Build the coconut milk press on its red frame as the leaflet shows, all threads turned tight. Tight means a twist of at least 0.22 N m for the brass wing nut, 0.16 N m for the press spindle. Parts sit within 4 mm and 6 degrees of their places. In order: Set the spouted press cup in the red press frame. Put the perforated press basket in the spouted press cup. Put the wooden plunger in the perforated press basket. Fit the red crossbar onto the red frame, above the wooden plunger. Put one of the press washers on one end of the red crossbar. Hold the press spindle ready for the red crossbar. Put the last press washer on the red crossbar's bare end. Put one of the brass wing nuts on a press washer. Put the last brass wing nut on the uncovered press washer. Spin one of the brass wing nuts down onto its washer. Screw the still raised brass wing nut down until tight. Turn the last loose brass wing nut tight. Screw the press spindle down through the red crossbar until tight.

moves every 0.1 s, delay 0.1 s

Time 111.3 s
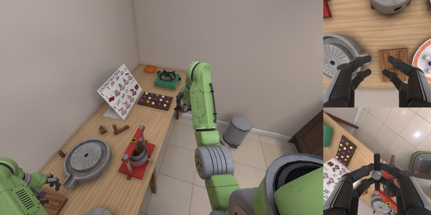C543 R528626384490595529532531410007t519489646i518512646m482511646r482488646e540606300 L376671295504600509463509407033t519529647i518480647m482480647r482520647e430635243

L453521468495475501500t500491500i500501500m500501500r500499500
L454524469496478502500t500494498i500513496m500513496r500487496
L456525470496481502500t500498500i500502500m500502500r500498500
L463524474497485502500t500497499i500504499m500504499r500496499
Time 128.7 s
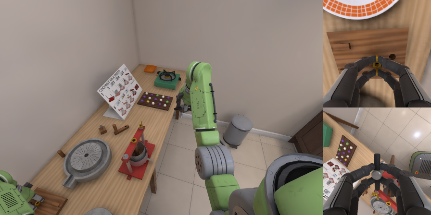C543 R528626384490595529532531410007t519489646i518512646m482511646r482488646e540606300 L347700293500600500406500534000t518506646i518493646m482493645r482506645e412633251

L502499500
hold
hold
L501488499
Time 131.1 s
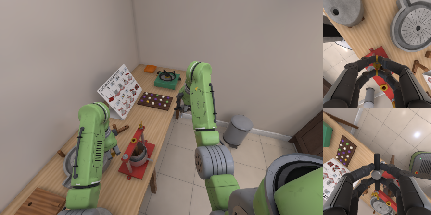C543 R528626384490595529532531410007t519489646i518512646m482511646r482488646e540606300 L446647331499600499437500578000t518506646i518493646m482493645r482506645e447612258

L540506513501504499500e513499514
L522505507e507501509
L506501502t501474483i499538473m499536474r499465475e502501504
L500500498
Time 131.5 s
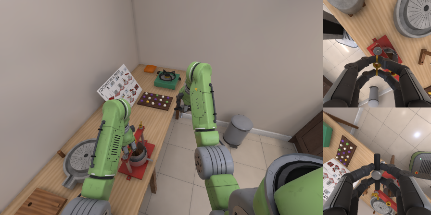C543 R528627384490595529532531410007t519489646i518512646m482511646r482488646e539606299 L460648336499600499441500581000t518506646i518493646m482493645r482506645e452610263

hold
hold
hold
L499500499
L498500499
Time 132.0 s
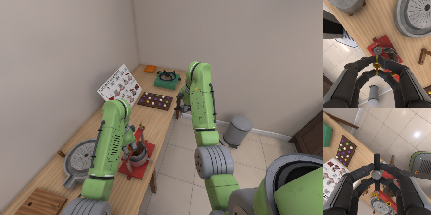C543 R528626384490595529532531410007t519489646i518512646m482511646r482488646e540606300 L460648336500600500441500581000t519506646i518493646m482493645r482507645e453610263

hold
hold
hold
L493503494
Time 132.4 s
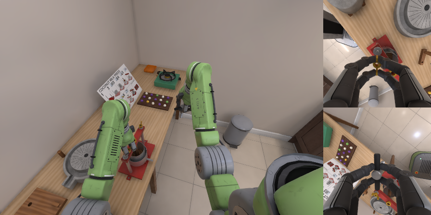C543 R528626384490595529532531410007t519489646i518512646m482511646r482488646e540606300 L460649336500600500441500581000t519506646i518493646m482493645r482507645e453610263

L487506490
L487508490
L491508492
Rt499525486m501462474r501535479 L495507496
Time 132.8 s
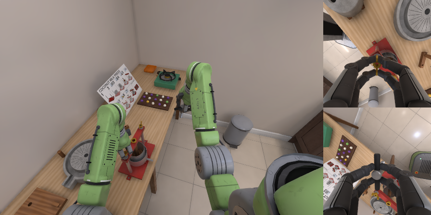C543 R528626384490595529532531410007t519489646i518512646m482511646r482488646e540606300 L455651333500600500441500581000t519506646i518493646m482493645r482507645e451612260

L498506498
L500505499
L500505499500502501500e500501500
L500506499500511500500
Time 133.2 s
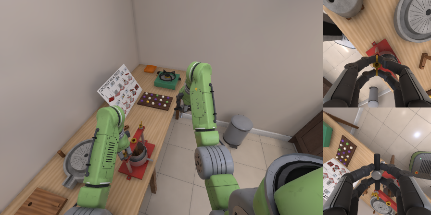C543 R528626384490595529532531410007t518489646i518512646m482511646r482488646e539606300 L454653333500600500441500581000t519506645i518492646m482493645r482506645e451614260

L500506499500522500500
L499504499499532500500
L498501498499538500500
L498501498500539500500
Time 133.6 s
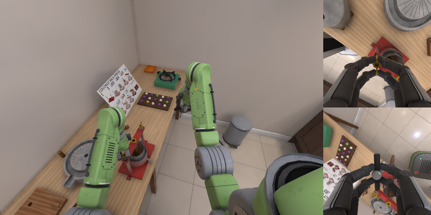C543 R527627384490595529532531410007t518489646i518512646m482511646r482488646e539607300 L455655333500600500474500597000t519506645i518492646m482493645r482507645e450613259

L498501498500536500500
L498501498500522500500
L498501498500508500500
hold
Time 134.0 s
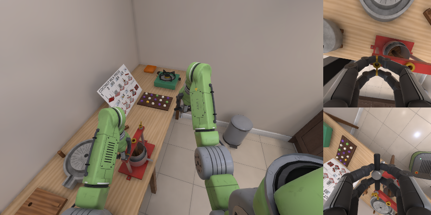C543 R527627384490595529532531410007t518489646i518512646m482511646r482488646e539607300 L455655333499600500515500599000t519506645i518492646m482493645r482507645e450611258

hold
Lt500486493i500522489m500520490r500480490
Lt501500500i500501500m500501500r500499500
Lt500501500i500499500m500499500r500501500
Lt500501500i500499500m500499500r500501500
Lt500501499i500499499m500499499r500501499
Lt500502499i500498499m500498499r500502499
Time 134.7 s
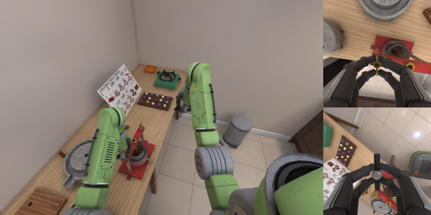C543 R527627384490595529532531410007t518489646i518512646m482511646r482488646e539607300 L454655333499600500515500599002t519508646i518490647m482491646r482509646e450611258

Lt500507500i500493500m500493500r500506500
Lt500507501m500492501r500507501
Lm500495501r500505501
Li500498500m500498501
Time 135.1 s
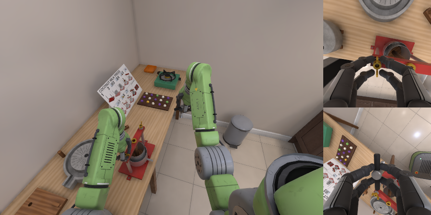C543 R528627384490595529532531410007t518489646i518512646m482511646r482488646e540607300 L455655333499600500515500599013t519514646i518485646m482486646r482514646e451611258

hold
hold
hold
L500492499
L500484499501500500500e500497504
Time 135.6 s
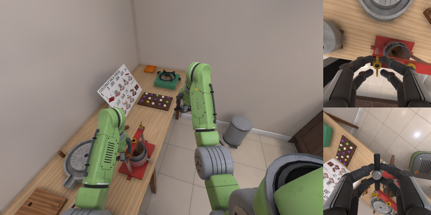C543 R528627384490595529532531410007t518489646i518512646m482511646r482488646e540607300 L455655333499600499515501599016t519516646i518483646m482484647r482516646e451611258

L501480501503497503500e502498503
L503479504505494506500e505497503
Re500498501 L506482509508490510500e509500504
L508487512510487512500
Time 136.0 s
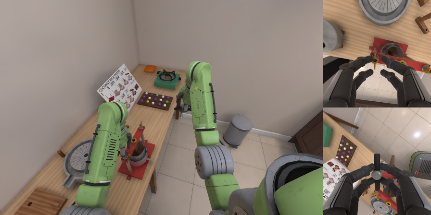C543 R528626384490595529532531410007t518489646i518512646m482511646r482488646e540606300 L455646335493600505509496600016t519516647i518483646m482484647r482516646e452608259

L505493508507491508500
L502497502503497503500
hold
hold
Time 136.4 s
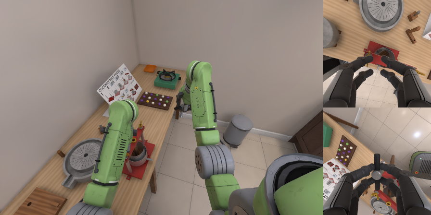C543 R527626384490595529532531410007t518489646i518512646m482511646r482488646e539605300 L457643338482598512499488599016t519516647i518483646m482484647r482516646e455609260

hold
L499499498
L499499498
hold
hold
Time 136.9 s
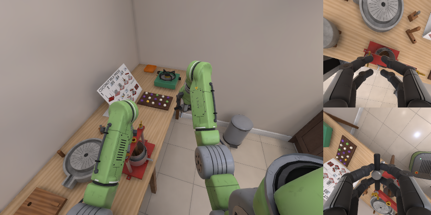C543 R528626384490595529532531410007t518489646i518512646m482511646r482488646e539605300 L457643338482598512499488599016t519516647i518483646m482484647r482516646e455609259

hold
Lt500496502i500502502m500501502r500499502
Lt500473499i500504506m500500506r500497506
Lt500454491i500506507m500506508r500495507
Lt499450482i500505507m500503507r500495507
Lt499468485i500508503m500507502r500494503
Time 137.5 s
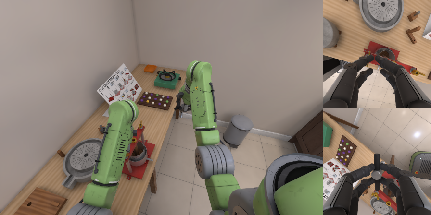C543 R528626384490595529532531410007t518489646i518512646m482511646r482488646e540605300 L457643338482598512499488599000t519494648i518483653m482483653r482515652e455609259

Lt500479488i500515499m500505500r500495501
Lt500484488i500509500m500504500
Lt498490492i500518496m500505497r500496497
Lt492500497i500523484m500507486r500494485
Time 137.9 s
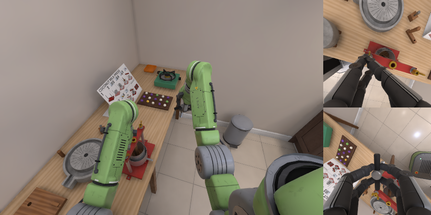C543 R528626384490595529532531410007t518489646i518512646m482511646r482488646e539605300 L457643338482598512499488599000t519479645i518469658m482489655r482510655e455609259

Lt486513500i500522465m500505467r500498466
Lt485519501i500515458m500496459r500504461
Lt490518502i500511464m500495466r500504466
Lt495512501r500504482
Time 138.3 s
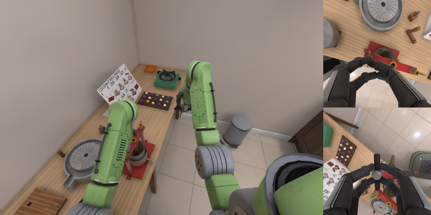C543 R528626384490595529532531410007t518489646i518512646m482511646r482488646e539605300 L457643338482598512499488599000t505490645i518487631m482494628r482507627e455609259

Li500497495m500496496r500504496
Lt498502500i500499496m500498497r500502498
L499501498t499499500i500500496m500499498r500501498
L500510498i500501496m500500498
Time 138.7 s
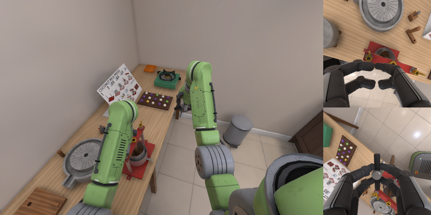C543 R528626384490595529532531410007t518489646i518512646m482511646r482488646e539605300 L457643338482598512499488599000t500502646i518487613m482489610r482511610e455609259

L500520498t500500501
L500523498t500500501
L500520498t500499500i500501499
L503512496t500499500
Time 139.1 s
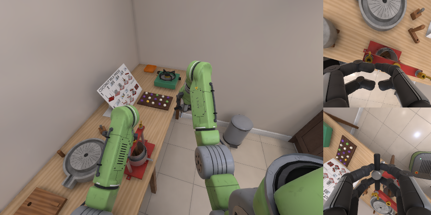C543 R528626384490595529532531410007t518489646i518512646m482511646r482488646e539605300 L457650338482598511499488599000t500501646i518488609m482489608r482511608e455614258

L507504494
L509499490
L508499485
L503499481
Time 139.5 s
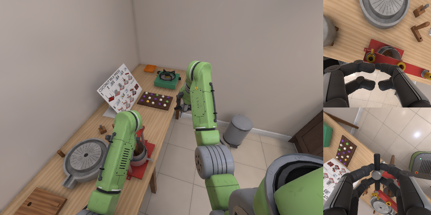C543 R528626384490595529532531410007t518489646i518512646m482511646r482488646e540605300 L460653336482598512499488599000t500500647i518489608m482489608r482511608e455616256

L496499480
L488500482
L483500487t501497499
L480500494t501496499
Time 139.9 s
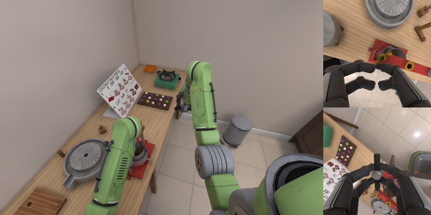C543 R528626384490595529532531410007t518489646i518512646m482511646r482488646e539605300 L458653328483598512499488599000t499502647i518489608m482489608r482511608e454617249

L479500503
L482501511t501497499
L487501517
L496500519t501502501
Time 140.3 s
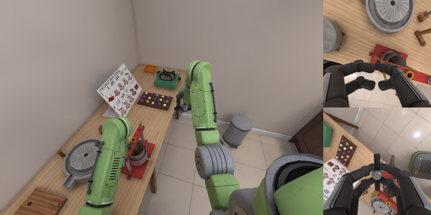C543 R527625384490595529532531410007t518489646i518512646m482511646r482488646e539605300 L451654330483598512499488599000t500497645i518489608m482489608r482511608e452617250

L505500519t501504502
L513500514
L519499507t500505502
L521498498t499504502
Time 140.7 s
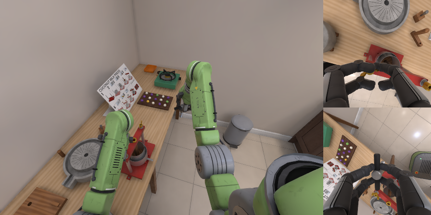C543 R528626384490595529532531410007t518489646i518512646m482511646r482488646e540605300 L453654337482598511499488599000t502497646i518489608m482489608r482511608e454616257

L520499491t498504502
L514499484
L507500479t498500499
L499500479
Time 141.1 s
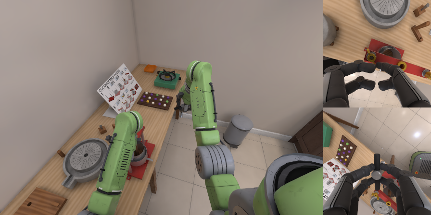C543 R528626384490595529532531410007t518489646i518512646m482511646r482488646e539605299 L460654335482598512499488599000t501504649i518489608m482489608r482511608e455616255

L491500481t499496498
L484500486t500494498
L480500492t501493497
L479500500
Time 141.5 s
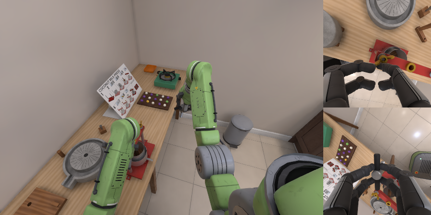C543 R528626384490595529532531410007t518489646i518512646m482511646r482488646e539605300 L457654328483598512499488599000t499505648i518489608m482489608r482511608e453618248

L480500508
L485500515
L493501519
L503500519
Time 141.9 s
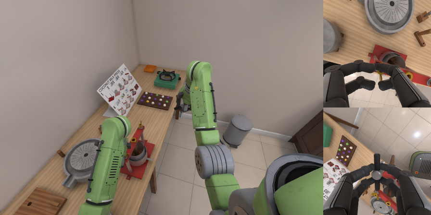C543 R527625385490595529532531410007t518489646i518512646m482511646r482488646e539605300 L450654331483598512499488599000t500496645i518489608m482489608r482511608e452618252

L510500516t500503502
L517499510t500504502
L521499502t500504502
L520499492t499505502
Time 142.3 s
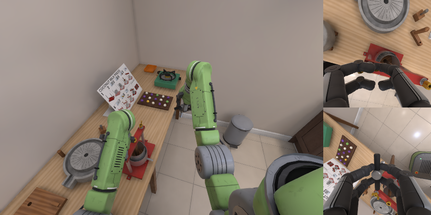C543 R528626384490595529532531410007t518489646i518512646m482511646r482488646e540605300 L454654338482598511499488599000t501497646i518489608m482489608r482511608e454616258

L516499485
L509499481
L502500479t499499499
L493500480t500497499
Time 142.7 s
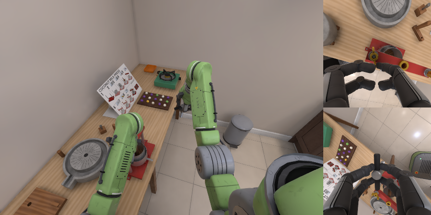C543 R528626384490595529532531410007t518489646i518512646m482511646r482488646e539605299 L460654333482598512499488599000t500504649i518489608m482489608r482511608e455617254

L486500483
L481500490t501494498
L478500498
L480500506t501494498
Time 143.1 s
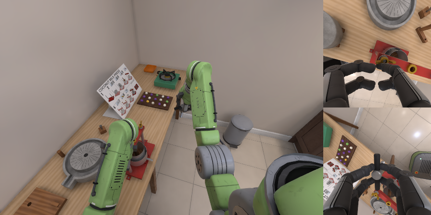C543 R528626384490595529532531410007t518489646i518512646m482511646r482488646e539605300 L456654327483598512499488599000t499504648i518489608m482489608r482511608e453618248

L483500513t501495498
L491500518t501499500
L499500520
L509501517t500504502
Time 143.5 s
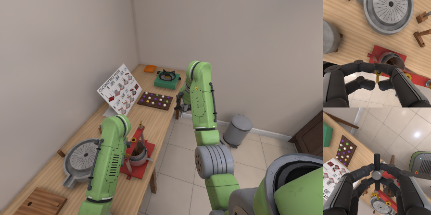C543 R528625385490595529532531410007t518489646i518512646m482511646r482488646e539605300 L450654333483598512499488599000t500495644i518489608m482489608r482511608e452618253

L516500512t500505502
L520499504t500506502
L521499496t499505502
L518499487t499504501
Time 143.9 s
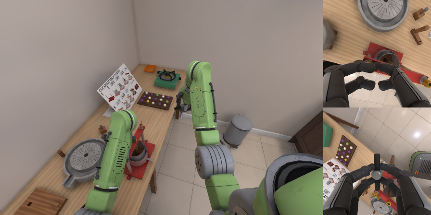C543 R528626384490595529532531410007t518489646i518512646m482511646r482488646e540605299 L456655338482598511499488599000t501498646i518489608m482489608r482511608e455617258

L512499481
L503499479t499499500
L495500479
L487500482t499496499
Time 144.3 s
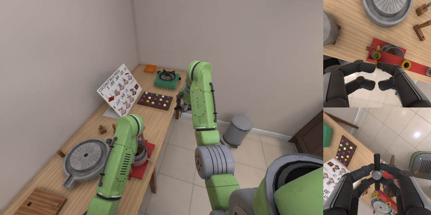C543 R528626384490595529532531410007t518489646i518512646m482511646r482488646e539605300 L461654332482598512499488599000t500505649i518489608m482489608r482511608e455618253

L482500488t499495498
L479500496t500495498
L479500504t501494497
L483500511t501494497
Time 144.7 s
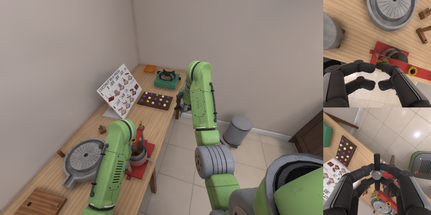C543 R528626384490595529532531410007t518489646i518512646m482511646r482488646e539605300 L454655327483598512499488599000t499503648i518489608m482489608r482511608e452619248

L488501517t501498499
L497501520
L505500519t500503502
L511499513t500505502
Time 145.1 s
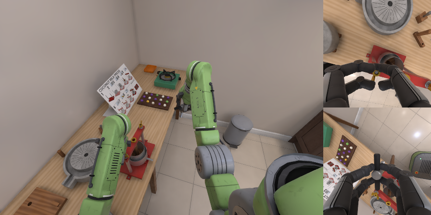C543 R528625385490595529532531410007t518489646i518512646m482511646r482488646e540605300 L450655334483598511499488599000t500494644i518489608m482489608r482511608e452618255

L515499506t500506502
L514499501t500506502
L511499498t499505502
L504498497
